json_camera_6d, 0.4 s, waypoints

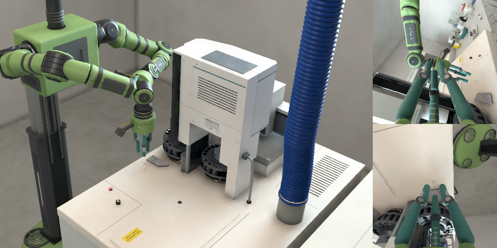R -151 91 1732, -4 84 53, -95 -21 25, 24. L -195 -110 1766, -19 40 -90, -74 55 40, 18. Camera 1096, 4 -84 -53
{"right": {"position": [-0.151, 0.091, 1.732], "rotation": [-0.321, 0.495, -0.807, -0.946, -0.208, 0.249], "gripper": 0.024}, "left": {"position": [-0.195, -0.110, 1.766], "rotation": [-0.647, -0.739, -0.189, -0.739, 0.546, 0.396], "gripper": 0.018}}

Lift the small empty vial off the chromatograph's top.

{"right": {"position": [-0.146, 0.110, 1.743], "rotation": [-0.322, 0.495, -0.807, -0.946, -0.203, 0.253], "gripper": 0.024}, "left": {"position": [-0.217, -0.114, 1.757], "rotation": [-0.608, -0.794, 0.021, -0.779, 0.601, 0.181], "gripper": 0.018}}
